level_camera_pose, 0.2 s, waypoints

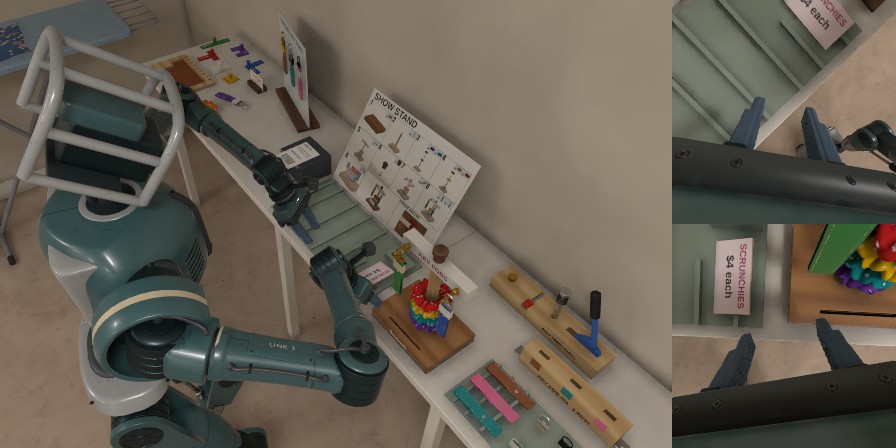R 59 1063 779, 38 88 27, 76 -13 -64, 69. L -71 1060 979, 47 87 -17, -34 0 -94, 43. Base. Camera 1932, 0 72 69, 100 1 0
R515766445538588527576487436069 L482765495547587483466500406043 B500500500

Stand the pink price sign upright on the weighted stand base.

R514766459539589521567488427069 L482765495547587484467501406043
